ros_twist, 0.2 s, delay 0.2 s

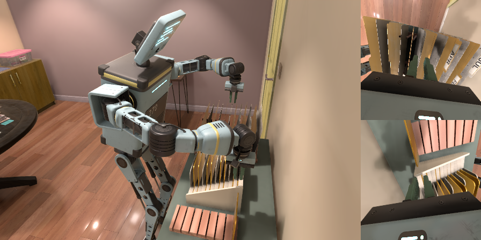R 572 -224 977, -3 1 -100, -99 -10 2, 15. L 437 373 1044, -4 0 -100, 100 9 -4, 17. Base. Camera 647 -995 1686, -34 80 -49, 93 36 -5

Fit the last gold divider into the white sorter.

right_twist: {linear: {x: 0.037, y: -0.178, z: -0.096}, angular: {x: 0.01, y: 0.05, z: 0.00}}
right_gripper: {position: 0.015}
left_twist: {linear: {x: 0.000, y: 0.000, z: 0.000}, angular: {x: 0.00, y: 0.00, z: 0.00}}
left_gripper: {position: 0.017}
cmd_vel: {linear: {x: 0.000, y: 0.000}, angular: {z: 0.00}}
